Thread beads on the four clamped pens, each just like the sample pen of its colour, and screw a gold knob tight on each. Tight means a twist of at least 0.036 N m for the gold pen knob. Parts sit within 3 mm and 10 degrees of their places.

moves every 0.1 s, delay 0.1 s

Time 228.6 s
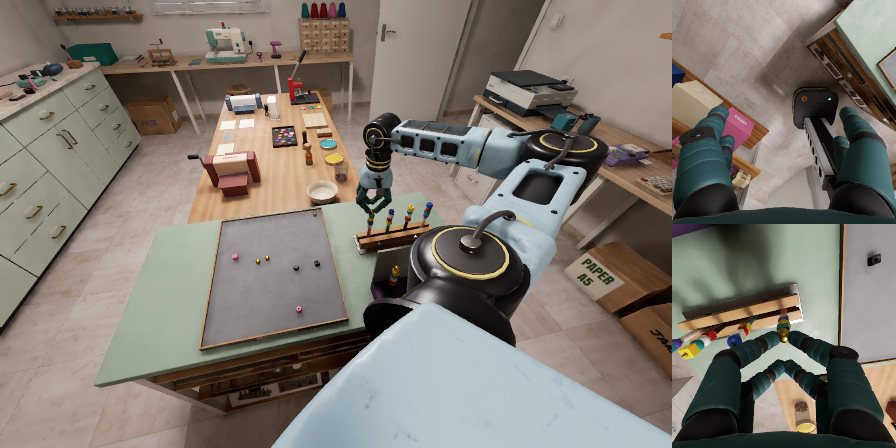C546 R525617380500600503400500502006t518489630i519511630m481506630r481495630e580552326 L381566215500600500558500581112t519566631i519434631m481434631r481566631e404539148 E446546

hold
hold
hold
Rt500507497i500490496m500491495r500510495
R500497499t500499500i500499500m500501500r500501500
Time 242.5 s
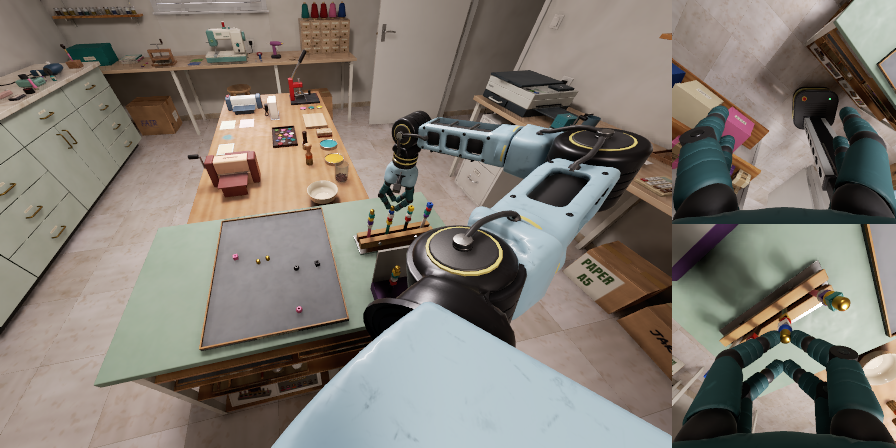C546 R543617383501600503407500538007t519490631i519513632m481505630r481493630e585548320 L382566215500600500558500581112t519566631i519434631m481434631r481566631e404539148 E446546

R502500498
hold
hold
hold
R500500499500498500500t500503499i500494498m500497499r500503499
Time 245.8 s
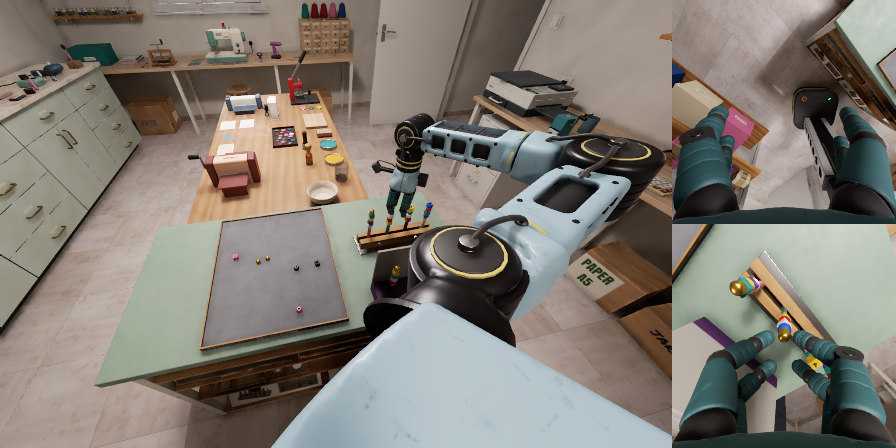C546 R545617377503600499537500593019t519483631i519517631m481517631r481484631e587549317 L382567215500600500558500581112t519566631i519434631m481434631r481566631e404539148 E446546

R501499508500442500500e499503502
R500499506500454500500e499503502
R499499504500465500500
R499499502500479500500
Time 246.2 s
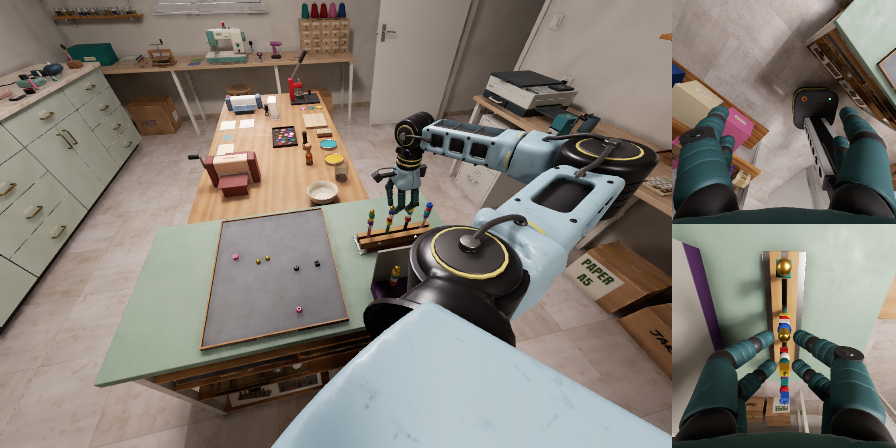C546 R545617380503600501471500596019t519483631i519517631m481517631r481484631e587550318 L382567215500600500558500581112t519566631i519434631m481434631r481566631e404539148 E446546

hold
hold
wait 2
Rt500506500i500495500m500496501r500504501
R500500499
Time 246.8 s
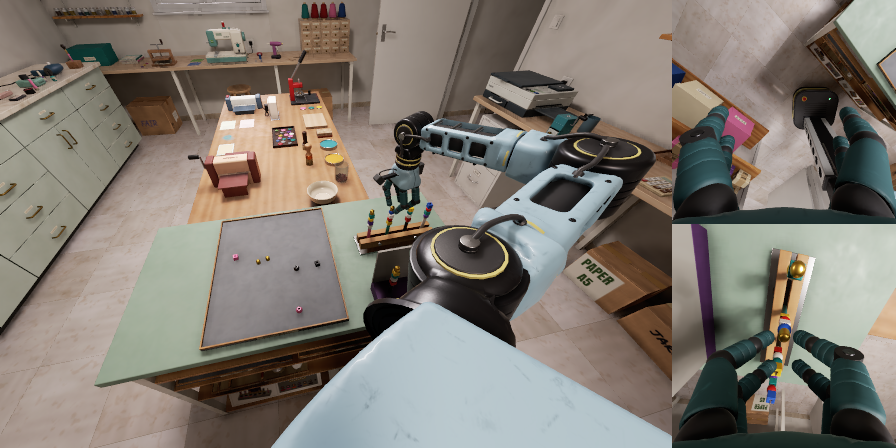C546 R545617381503600501459500591019t519483631i519517631m481517631r481484631e587550318 L382567215500600500558500581112t519566631i519434631m481434631r481566631e404539148 E446546

Ri500495500m500496500r500505500
R500500499500502500500t500503499i500496499m500496499r500504499
R501500498500509500500t500506497i500491496m500492496r500508496
R502500496500519500500t500509496i500486494m500488494r500512494
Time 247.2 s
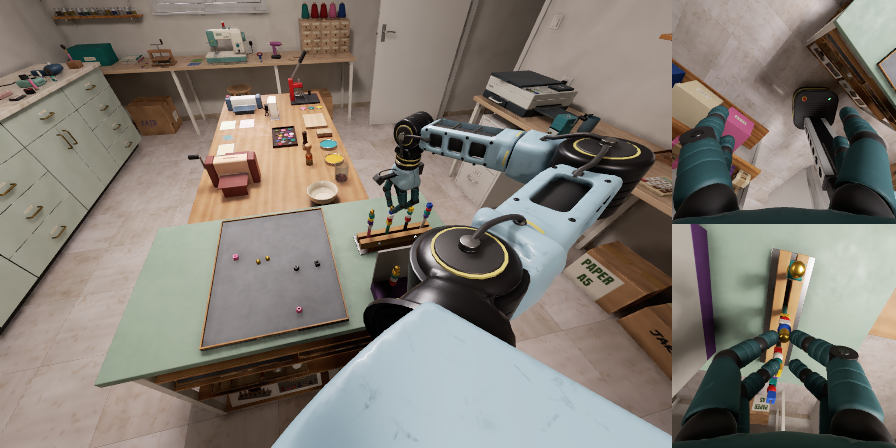C546 R545617381503600501460500591010t519487632i519513631m481512631r481488631e586550318 L382567215500600500558500581112t519566631i519434631m481434631r481566631e404539148 E446546

R502500494501533500500t500509496
R501499492501545500500i500487494m500493497r500507497e502500497
R500499490500557500500m500493497r500507497e502501497
R498500489500564501500e502501497
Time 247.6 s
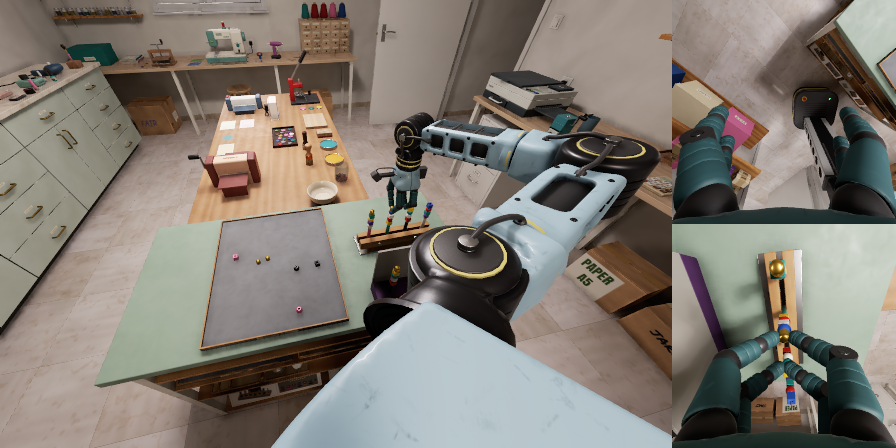C546 R545617379504600500493500600007t518489631i519512631m481506628r481494628e587549317 L382567215500600500558500581112t519566631i519434631m481434631r481566631e404539148 E446546

R496500489500569501500e502501497
R494499490500570500500
R493499491500571500500
R491499493500570500500
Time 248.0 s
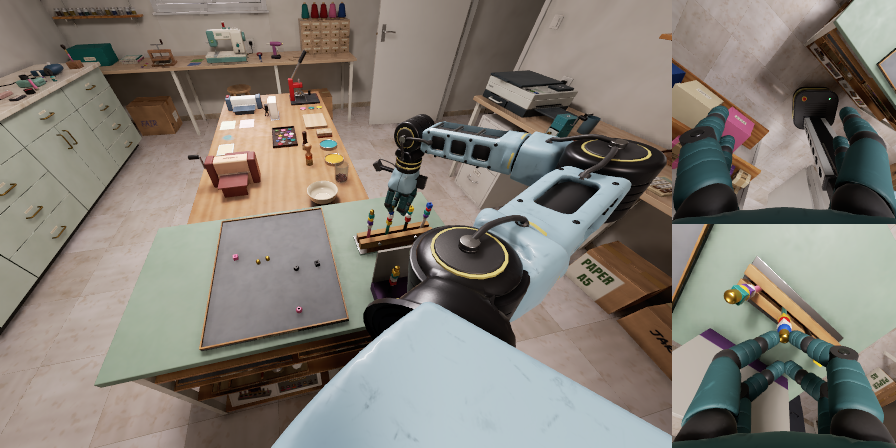C546 R544617376502600498567500574007t518489630i519512631m481506628r481494628e588550316 L381567215500600500558500581112t519566631i519434631m481434631r481566631e404539148 E446546

R490499495500570500500e498501503
R490499498500570501500e498502503
R490499500500571501500e498502503
R490499502500571500500e497502505
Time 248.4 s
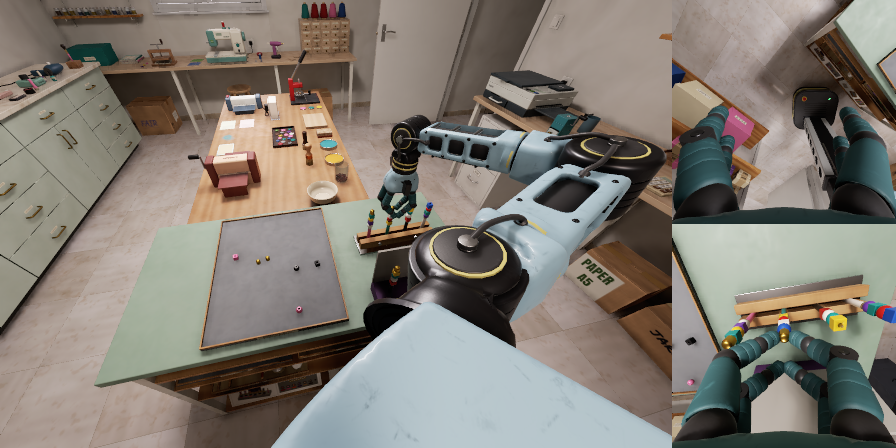C546 R540617374500600497600500499007t518489630i519512631m481506628r481494628e587549317 L382567215500600500558500581112t519566631i519434631m481434631r481566631e404539148 E446546

R491499504500571500500
R492500506500570500500
R494500508500570500500
R496499509500570500500e496502506
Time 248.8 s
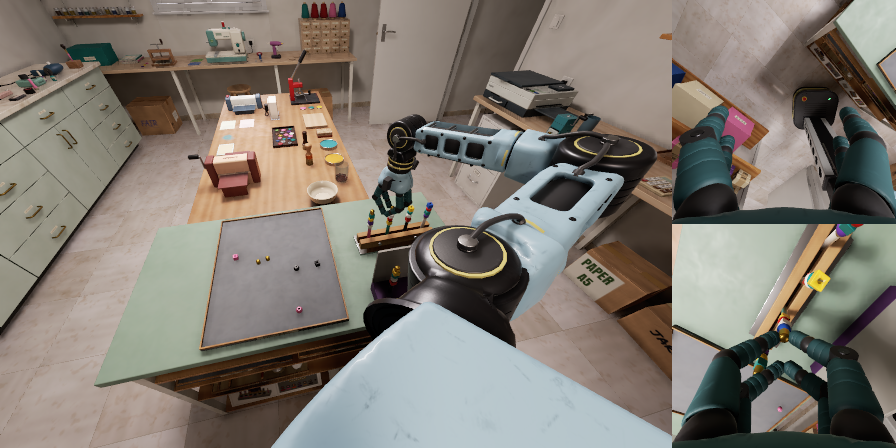C546 R537617376497600498564500423007t518489630i519512630m481506628r481494628e586549318 L382567215500600500558500581112t519566631i519434631m481434631r481566631e404539148 E446546

R498499509500571500500
R501499510500571501500
R503499509500571500500
R505499508500570500500e498501503
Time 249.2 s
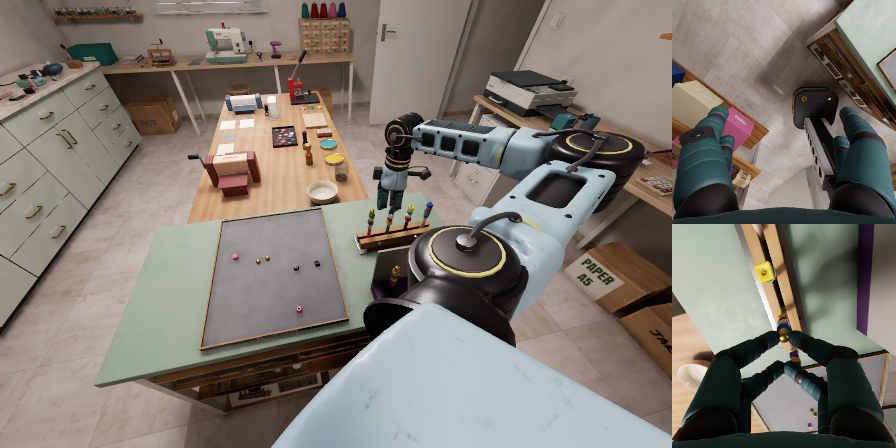C546 R536617380496600500484500401007t518489630i519512630m481506628r481494628e585549320 L382567215500600500558500581112t519566631i519434631m481434631r481566631e404539148 E446546

R507500507500570500500e500501500
R509500506500570500500e500501500
R510499504500571500500e500499500
R511499502500570500500e500498500
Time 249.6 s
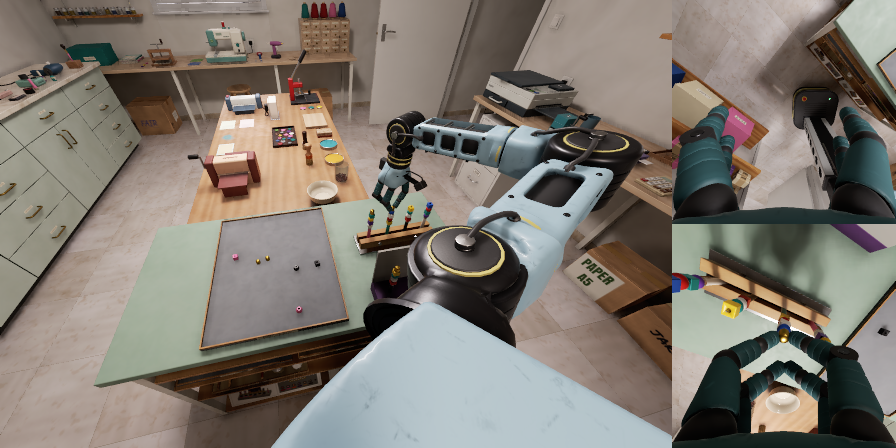C546 R538617383498600503415500447007t518489630i519512630m481506628r481494628e584549321 L382566215500600500558500581112t519566631i519434631m481434631r481566631e404539148 E446546

R510499499500565500500e502498497
R509499498500558500500e502498497
R507499497500547500500e502499497
R505499497500536500500
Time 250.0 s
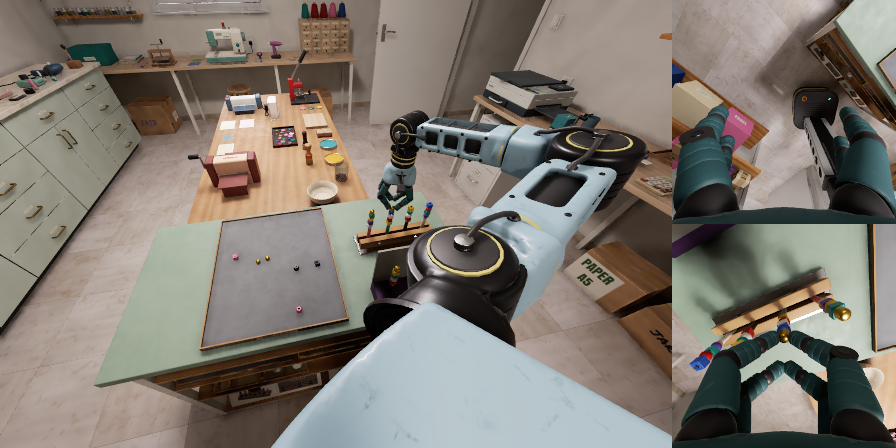C546 R542617383500600503403500523007t518489630i519512630m481506628r481494628e585548320 L382567215500600500558500581112t519566631i519434631m481434631r481566631e404539148 E446546

R503500497500521500500
R502499498500510500500
hold
hold
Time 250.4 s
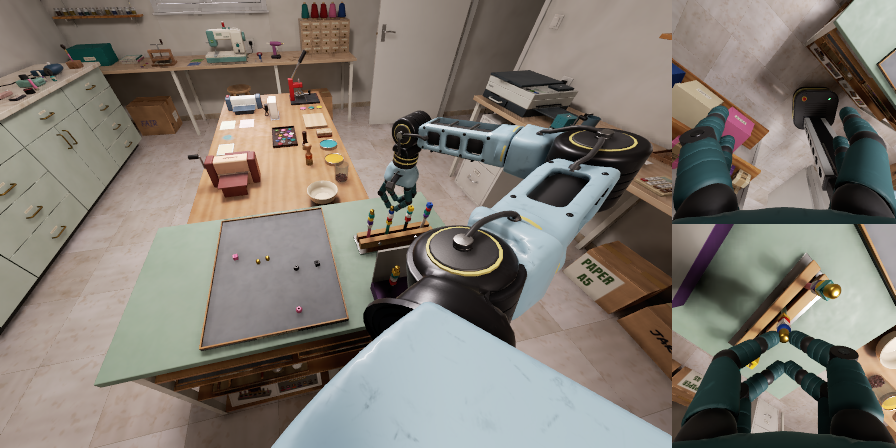C546 R543617383501600503415500553007t518489630i519512630m481506628r481494628e585548320 L381566215500600500558500581112t519566631i519434631m481434631r481566631e404539148 E446546

R500500499
Rt500507498i500490496m500495498r500505498
R500499499500498500500t500502499i500497499m500498499r500502499
R499499499500495500500t500499500i500501500m500501500r500499500
R498500500501488500500t500497500i500503500m500503500r500497500
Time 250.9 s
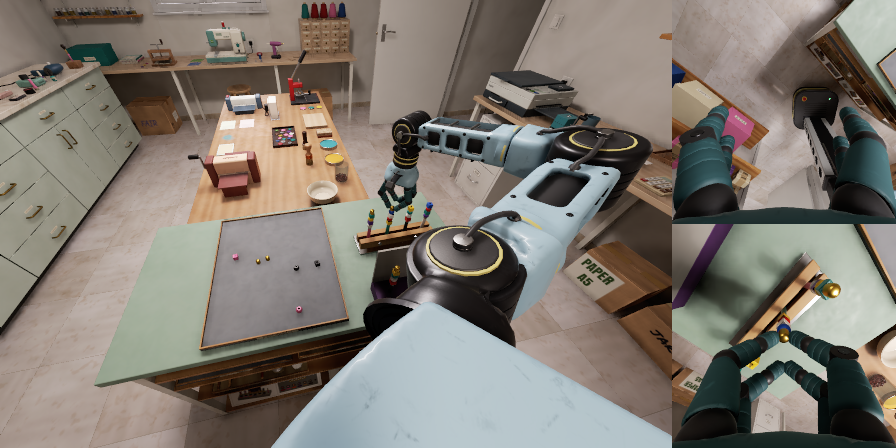C546 R543617383501600503415500553008t518488631i519512630m481507628r481494628e585548320 L382567215500600500558500581112t519566631i519434631m481434631r481566631e404539148 E446546

R497500500501479500500t500497500i500503500m500503500r500497500
R496499501500466500500
R494499501500455500500i500501500m500502500r500497500
R492499500500444500500t500499500i500501500m500504501r500495501e499504502
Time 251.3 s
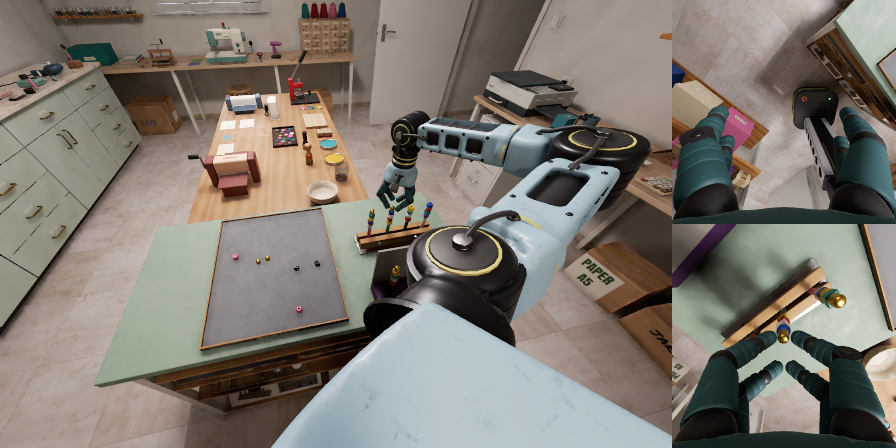C546 R542617383501600503405500533014t518485631i519515631m481510628r481491628e585548320 L382567215500600500558500581112t519566631i519434631m481434631r481566631e404539148 E446546

R490499498501437500500t500499500m500505502r500494502e499505502
R490499495501432500500t500499500i500501500m500505502r500495502e499504502
R491499494500430500500e500501500
R492499492500430500500m500503501r500498501e501501499
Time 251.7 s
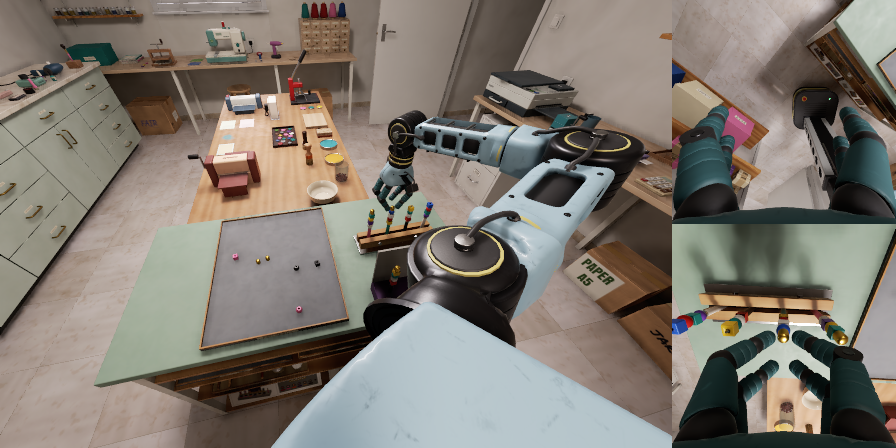C546 R539617383498600503408500462016t518484631i519516631m481514630r481486630e585549321 L382566215500600500558500581112t519566631i519434631m481434631r481566631e404539148 E446546

R494499491500430500500e501501499
R496499489500430500500e501501499
R498499488500430500500r500499500e503501496
R500499488500430500500e503501496
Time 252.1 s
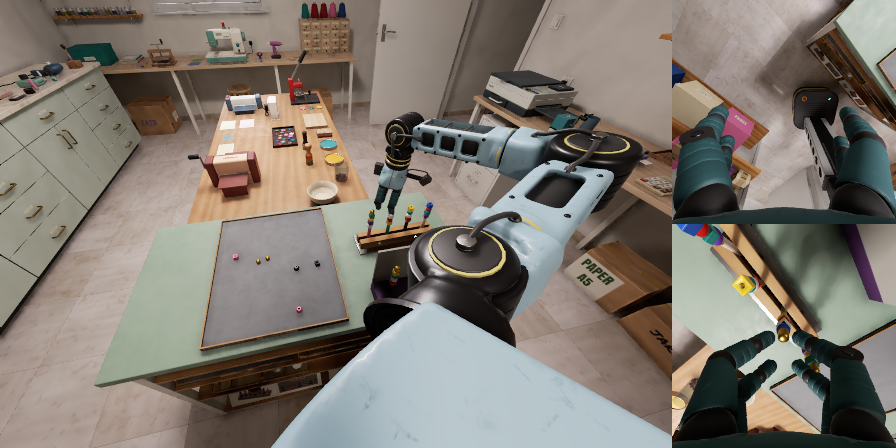C546 R536617380497600501468500405017t518483631i519516631m481517631r481484631e585550320 L382567215500600500558500581112t519566631i519434631m481434631r481566631e404539148 E446546

R502499488500430500500e502500497
R505499489500430500500e503500496
R507500490500430500500e504498494
R509499492500430501500e504499494
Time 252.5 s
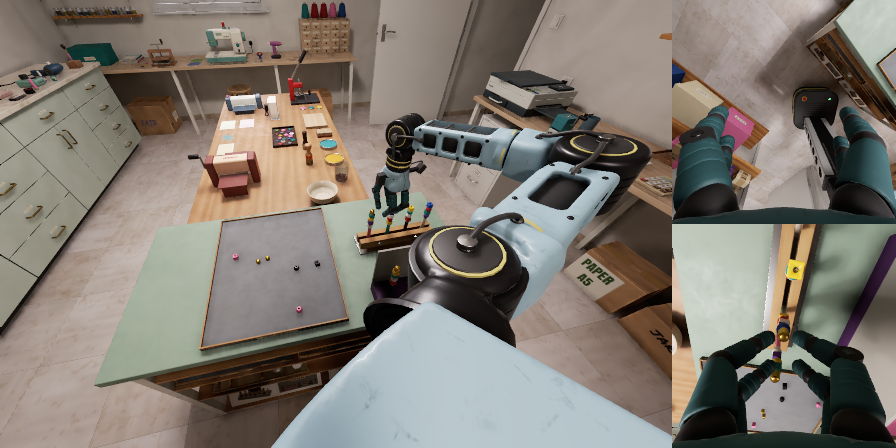C546 R536617377497600498550500414017t518483631i519516631m481517631r481483631e586549319 L382567215500600500558500581112t519566631i519434631m481434631r481566631e404539148 E446546

R510499494500430500500e504500494
R510499496500430500500e503501496
R511500498500430500500e502500497
R511499500500430500500e502499497
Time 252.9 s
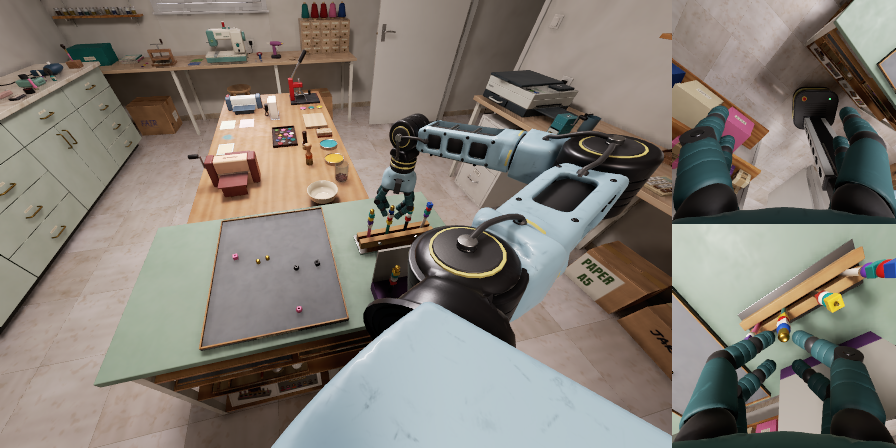C546 R540616374499600497598500481017t518483631i519516631m481517631r481483631e587549317 L382566215500600500558500581112t519566631i519434631m481434631r481566631e404539148 E446546

R511499502500430500500e502500497
R510499505500430500500e501501499
R508500506500430500500e500500500
R506499508500430500500e499502502
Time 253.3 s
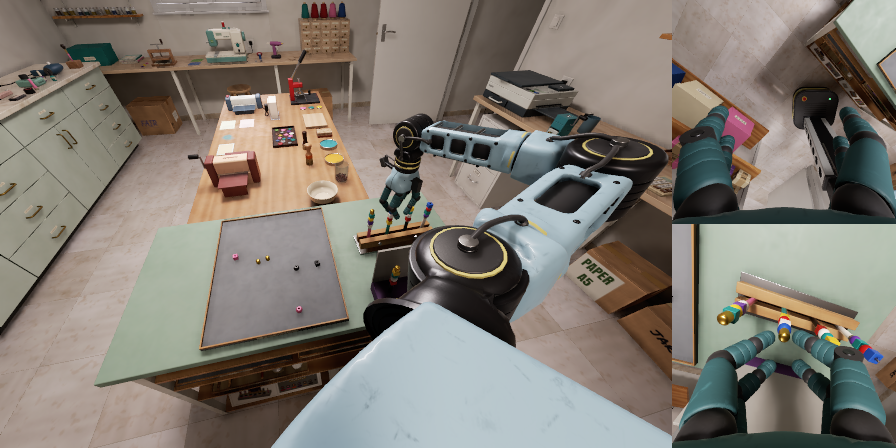C546 R543616375502600497579500561017t518483631i519516631m481517631r481483631e588549316 L382566215500600500558500581112t519566631i519434631m481434631r481566631e404539148 E446546

R505499509500431500500
R503499509500435500500
R501500508500441500500
R499499506501453500500
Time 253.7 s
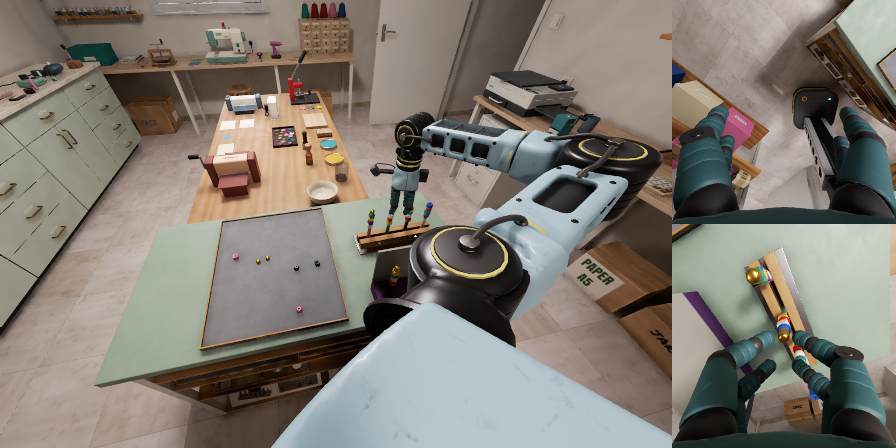C546 R545617379503600499508500600017t518483631i519516631m481517631r481483631e587550317 L382567215500600500558500581112t519566631i519434631m481434631r481566631e404539148 E446546

R499499504501465500500
R499499502500479500500e499503502
hold
hold
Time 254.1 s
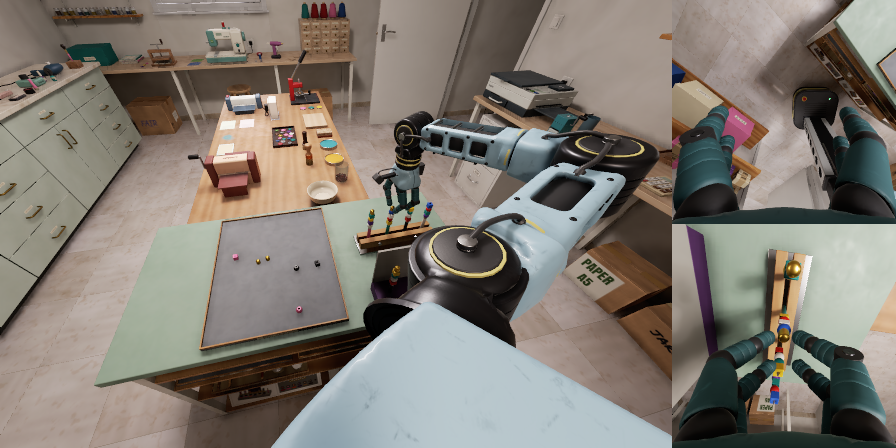C546 R545617381503600501462500592017t518483631i519516631m481517631r481483631e587549318 L382567215500600500558500581112t519566631i519434631m481434631r481566631e404539148 E446546

hold
hold
R501500499t500505500i500496500m500496500r500504500
hold
Rm500496500r500504500
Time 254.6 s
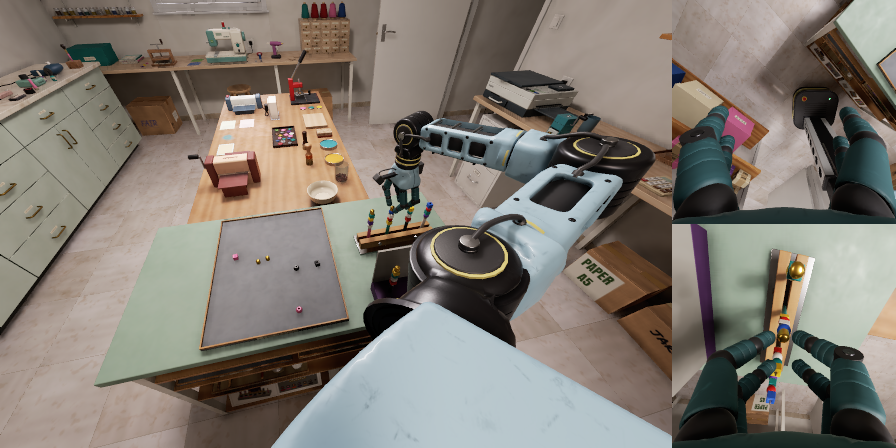C546 R545617381503600501459500591015t518484631i519516631m481516631r481484631e586550318 L382567215500600500558500581112t519566631i519434631m481434631r481566631e404539148 E446546

R501500499501502500500t500501499m500498499r500502499
R501500498501509500500t500504498i500494497m500494497r500506497
R502500496500519500500t500508496i500488495m500489495r500511495
R502499494500533500500i500488494m500489495r500511495
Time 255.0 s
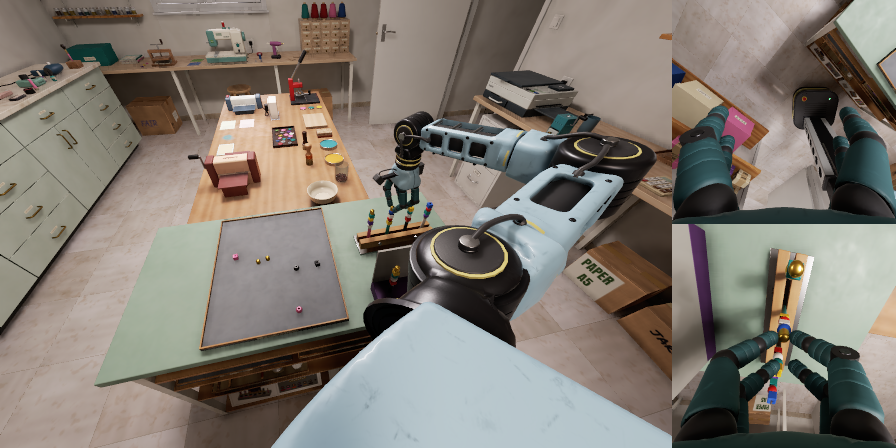C546 R545617381503600502462500593010t518487631i519513631m481511630r481488630e587550318 L382567215500600500558500581112t519566631i519434631m481434631r481566631e404539148 E446546

R501499492500545501500t500508497i500488495m500492497r500508497e502500497
R500499490500557501500e502501497
R498499489500564500500e502501497
R496499489500569500500e502500497
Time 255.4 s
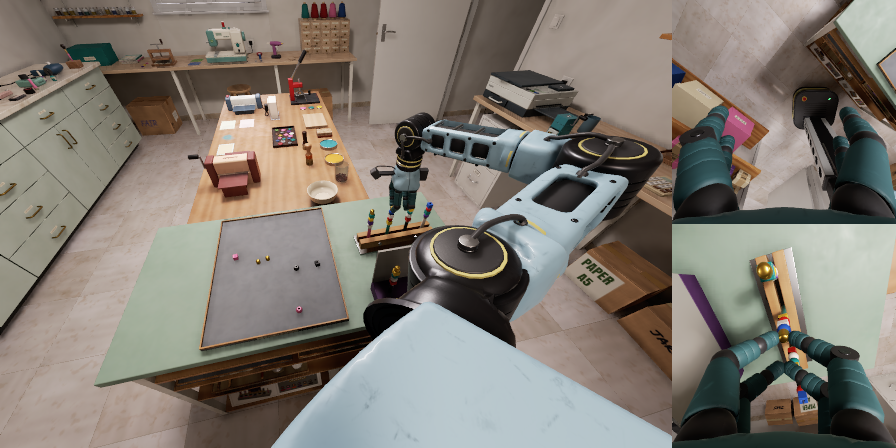C546 R545617378503600500510500599008t518488630i519512630m481506628r481494628e587550317 L382567215500600500558500581112t519566631i519434631m481434631r481566631e404539148 E446546

R494499490500570500500e502499497
R492499491500571500500e500499500
R491499493500570500500e500499500
R490499495500570500500e498500503
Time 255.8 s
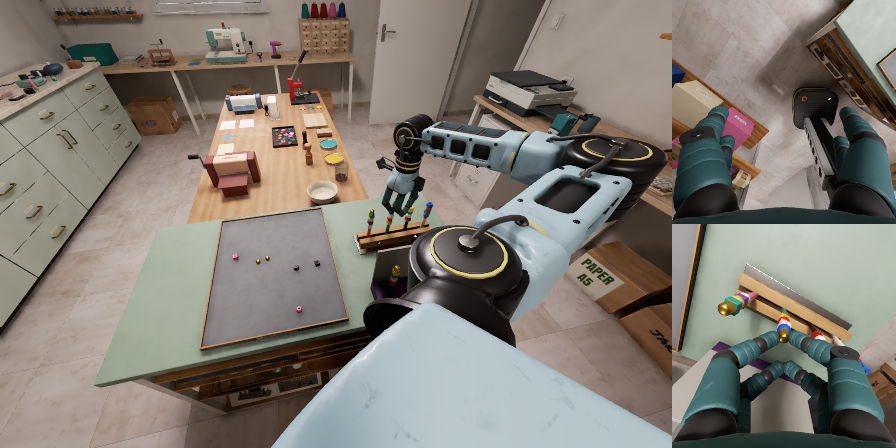C546 R543617375502600497581500558007t518488630i519512630m481506628r481494628e588549316 L381566215500600500558500581112t519566631i519434631m481434631r481566631e404539148 E446546

R490499498500570501500e498500503
R490499500500571501500e498500503
R490499502500571501500e498500503
R491499504500571500500e496502506
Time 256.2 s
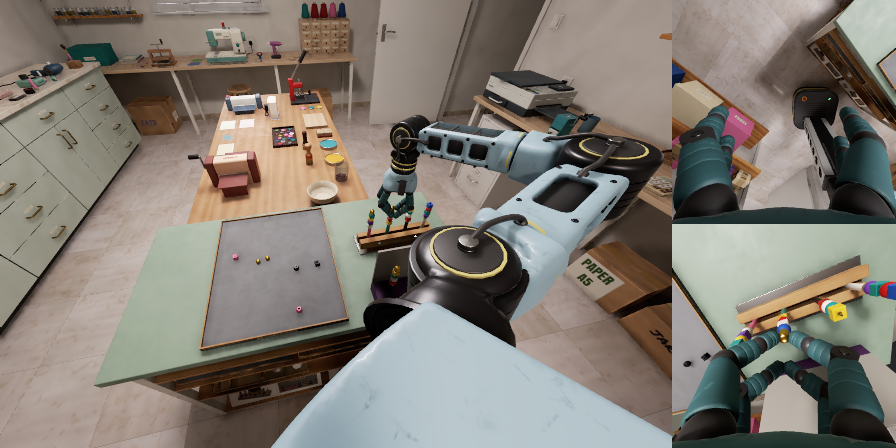C546 R539617374499600497597500477007t518489630i519512630m481506628r481494628e587549317 L382567215500600500558500581112t519566631i519434631m481434631r481566631e404539148 E446546

R492499506500570500500
R494499508500570500500
R496499509500570500500
R498499510500571500500e496502506
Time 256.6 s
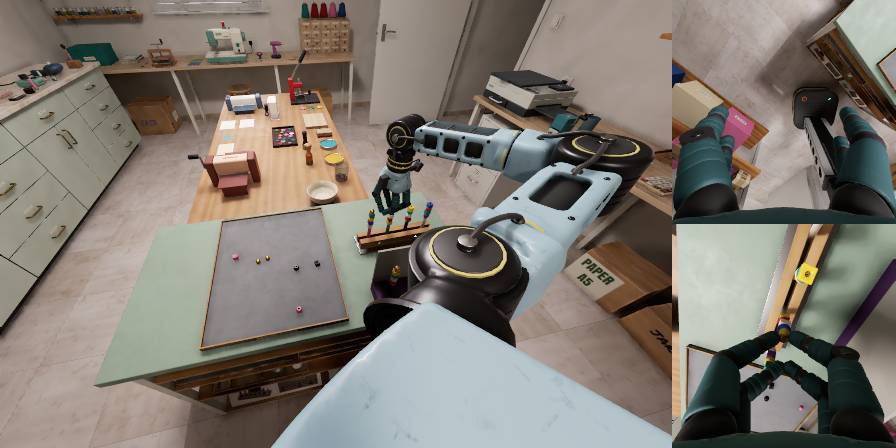C546 R536617377497600498547500412007t518489630i519512630m481506628r481494628e586549319 L382566215500600500558500581112t519566631i519434631m481434631r481566631e404539148 E446546

R501499510500571500500
R503499509500571500500
R505499508500570500500
R507499507500570500500e500500500
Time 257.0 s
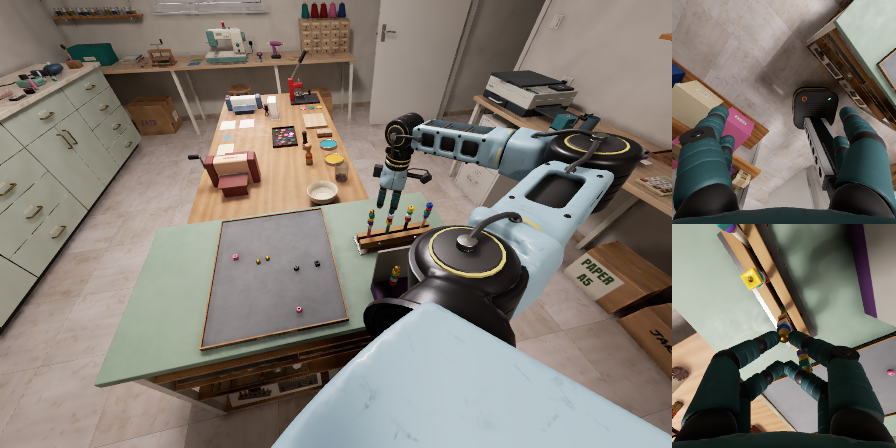C546 R536617381497600501463500407007t518488630i519512630m481506628r481494628e585549320 L382567215500600500558500581112t519566631i519434631m481434631r481566631e404539148 E446546

R509499506500570500500e500501500
R510499504500571500500e500501500
R511499502500570500500e501497498
R510499500500565500500e502498497
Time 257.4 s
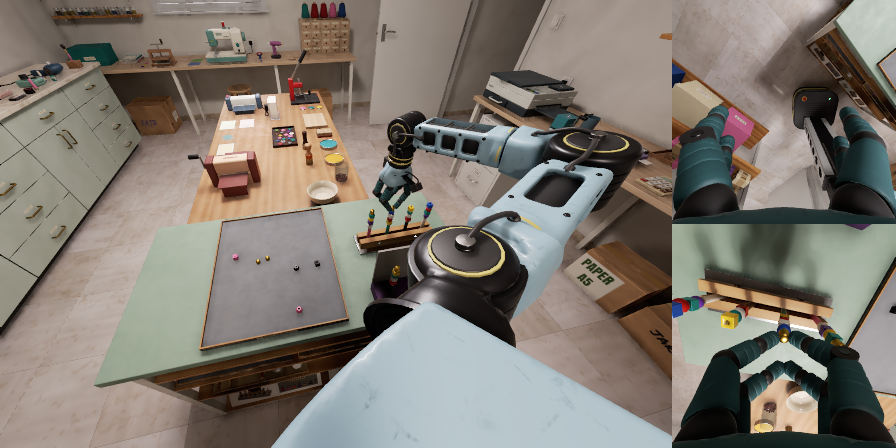C546 R539617383499600503406500466007t518488630i519512630m481506628r481494628e585549321 L382567215500600500558500581112t519566631i519434631m481434631r481566631e404539148 E446546

R509499498500558500500
R507499497500547500500
R506499497500535500500
R503499498500521500500
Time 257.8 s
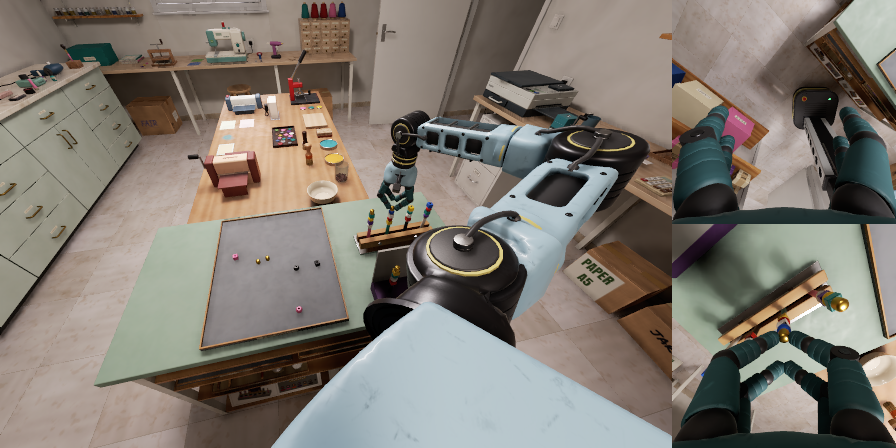C546 R542617383501600503407500537007t518488630i519512630m481506628r481494628e585548320 L382566215500600500558500581112t519566631i519434631m481434631r481566631e404539148 E446546

R502499498500510500500
hold
hold
hold
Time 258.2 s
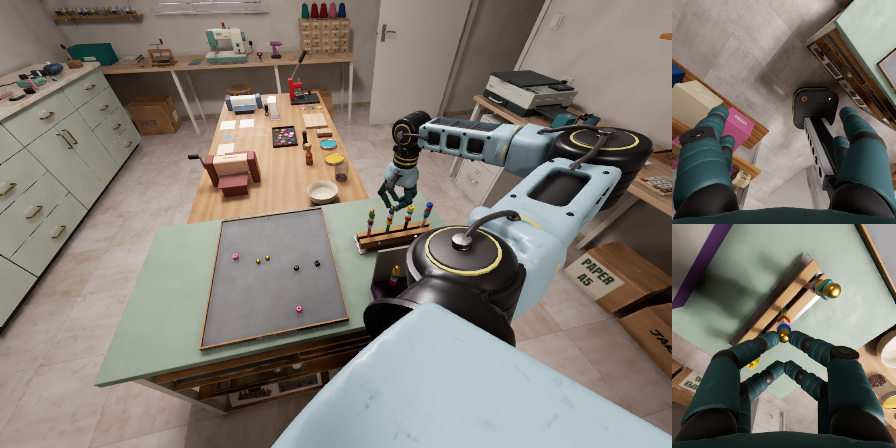C546 R543617383502600503416500554007t518488630i519512630m481506628r481494628e585548320 L382566215500600500558500581112t519566631i519434631m481434631r481566631e404539148 E446546

R500499499500498500500t500504499i500494498m500497499r500503499
R500499500500495500500t500499500i500499500m500499500r500499500
R499499500500488500500t500498500i500502500m500502500r500498500
R497499500500479500500t500497500i500503500m500503500r500497500
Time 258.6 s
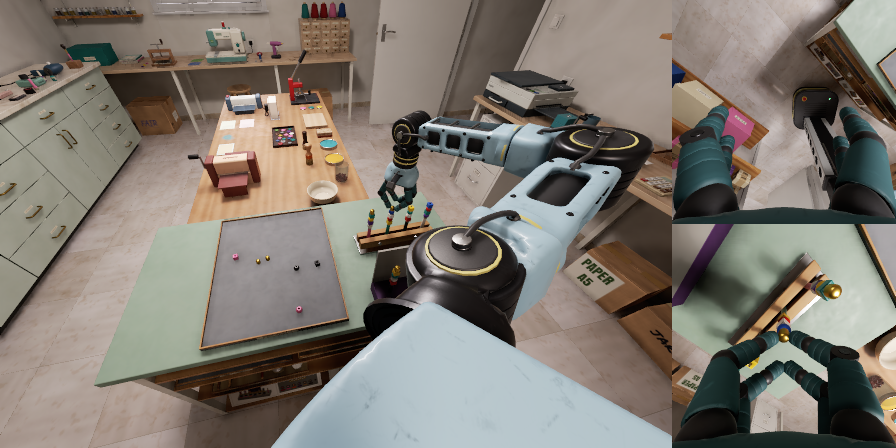C546 R543617383501600503414500551010t518487630i519513630m481507628r481493628e585548320 L382566215500600500558500581112t519566631i519434631m481434631r481566631e404539148 E446546

R495499500500466500500e499503502
R493499501500454500500t500499500r500499500e499504502
R491499500501443500500t500499500m500504501r500496501e499504502
R490500498501436500500i500501500m500506502r500495502e499503502
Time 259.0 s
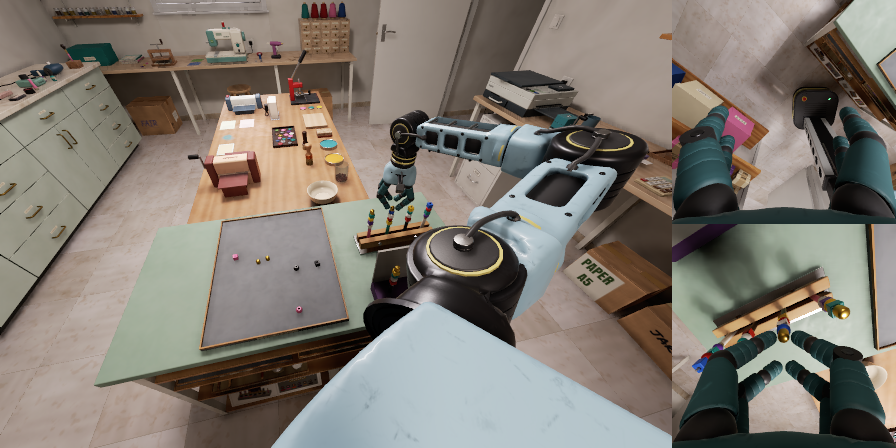C546 R541617384500600503400500510014t518485630i519515630m481509628r481490628e585548320 L382567215500600500558500581112t519566631i519434631m481434631r481566631e404539148 E446546

R490499496500431500500t500499500m500506502r500494502e499503502
R491499494500430500500t500499501i500501501m500505502
R493499492500429500500r500497501
R494499490500429500500
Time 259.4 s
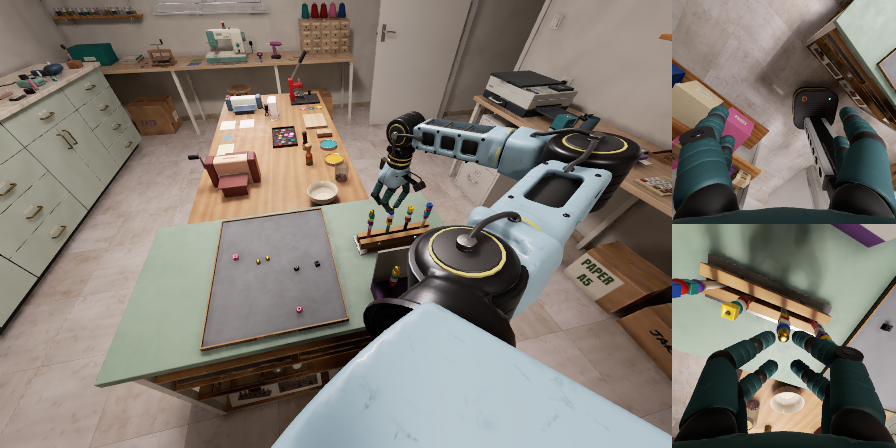C546 R537617382498600502425500434017t518484631i519516631m481516631r481485630e585550321 L382567215500600500558500581112t519566631i519434631m481434631r481566631e404540148 E446546

R496499489500429500500i500501500e503501496
R498499488500429500500e504503495
R501499488500429500500
R503499488500429500500
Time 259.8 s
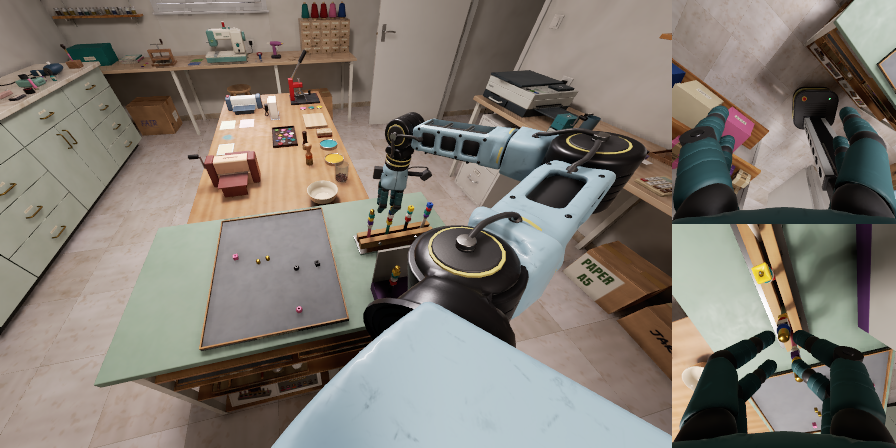C546 R536617379497600500502500400018t518483631i519517631m481516631r481484631e585549320 L382566215500600500558500581112t519566631i519434631m481434631r481566631e404539148 E446546

R505500489500429500500
R506499490500430501500e503501496
R508499492500430501500e503502496
R510499494500429500500e503502496
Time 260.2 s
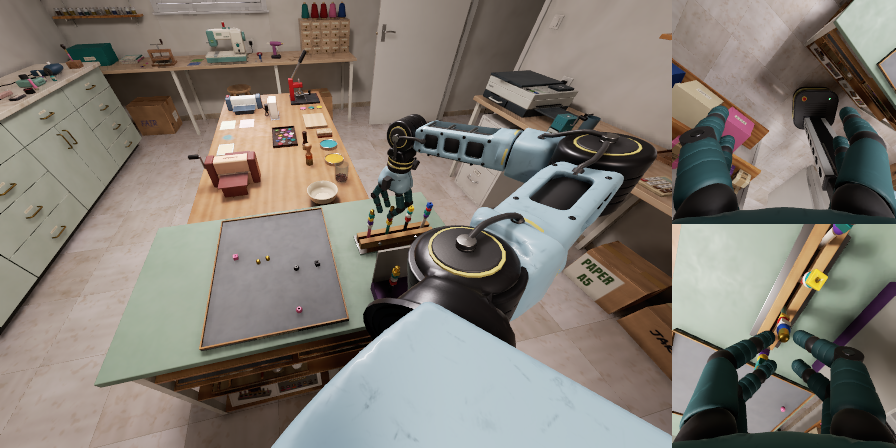C546 R538617375498600497577500436018t518483631i519517631m481516631r481484631e586549318 L382567215500600500558500581112t519566631i519434631m481434631r481566631e404540148 E446546

R512499496501429500500e503500495
R511499498500429500500e502501497
R511499501500429500500e502501497
R511499503500429500500e500500500
